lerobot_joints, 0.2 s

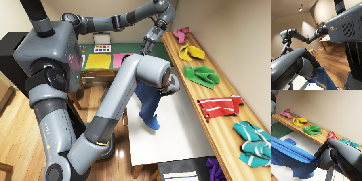R joints 26 72 4 128 86 -86 49, 503 -232 1304, -12 33 -94, 99 13 -9, 0, tips 15 38 124, 24 50 125, 6 49 125, -13 47 121. L joints 69 40 -31 87 129 -105 -45, 480 35 1307, -31 -10 -95, 51 82 -25, 0, tips 16 -39 124, 24 -51 125, 6 -50 126, -13 -48 121. Torso joints 814. Base. Camera 328 -573 1721, 13 63 -77, 99 -14 5
{"right_j1.pos": 25.6, "right_j2.pos": 72.3, "right_j3.pos": 3.6, "right_j4.pos": 128.4, "right_j5.pos": 86.3, "right_j6.pos": -85.5, "right_j7.pos": 48.8, "right_grip.pos": 0, "right_thumb_x.pos": 14.7, "right_thumb_y.pos": 37.7, "right_thumb_z.pos": 123.9, "right_index_x.pos": 23.7, "right_index_y.pos": 50.2, "right_index_z.pos": 124.8, "right_middle_x.pos": 5.6, "right_middle_y.pos": 49.0, "right_middle_z.pos": 125.0, "right_ring_x.pos": -12.6, "right_ring_y.pos": 47.4, "right_ring_z.pos": 121.2, "left_j1.pos": 68.8, "left_j2.pos": 39.6, "left_j3.pos": -31.0, "left_j4.pos": 86.8, "left_j5.pos": 128.8, "left_j6.pos": -105.2, "left_j7.pos": -45.1, "left_grip.pos": 0, "left_thumb_x.pos": 15.5, "left_thumb_y.pos": -39.1, "left_thumb_z.pos": 123.5, "left_index_x.pos": 23.9, "left_index_y.pos": -51.4, "left_index_z.pos": 125.1, "left_middle_x.pos": 5.6, "left_middle_y.pos": -49.5, "left_middle_z.pos": 125.6, "left_ring_x.pos": -12.6, "left_ring_y.pos": -47.8, "left_ring_z.pos": 120.7, "t1.pos": 813.7, "forward.pos": 0.0, "left.pos": 0.0, "turn_left.pos": 0.0}

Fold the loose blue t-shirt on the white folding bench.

{"right_j1.pos": 25.6, "right_j2.pos": 72.3, "right_j3.pos": 3.6, "right_j4.pos": 128.3, "right_j5.pos": 86.3, "right_j6.pos": -85.6, "right_j7.pos": 48.8, "right_grip.pos": 0, "right_thumb_x.pos": 23.1, "right_thumb_y.pos": 78.0, "right_thumb_z.pos": 101.9, "right_index_x.pos": 21.7, "right_index_y.pos": 25.3, "right_index_z.pos": 111.9, "right_middle_x.pos": 5.6, "right_middle_y.pos": 36.7, "right_middle_z.pos": 117.9, "right_ring_x.pos": -13.0, "right_ring_y.pos": 47.3, "right_ring_z.pos": 121.2, "left_j1.pos": 68.8, "left_j2.pos": 39.6, "left_j3.pos": -31.0, "left_j4.pos": 86.8, "left_j5.pos": 128.8, "left_j6.pos": -105.2, "left_j7.pos": -45.1, "left_grip.pos": 0, "left_thumb_x.pos": 22.6, "left_thumb_y.pos": -77.1, "left_thumb_z.pos": 102.7, "left_index_x.pos": 21.8, "left_index_y.pos": -28.0, "left_index_z.pos": 113.0, "left_middle_x.pos": 5.6, "left_middle_y.pos": -35.4, "left_middle_z.pos": 117.2, "left_ring_x.pos": -12.2, "left_ring_y.pos": -47.8, "left_ring_z.pos": 120.7, "t1.pos": 813.7, "forward.pos": 0.1, "left.pos": 0.0, "turn_left.pos": 0.0}
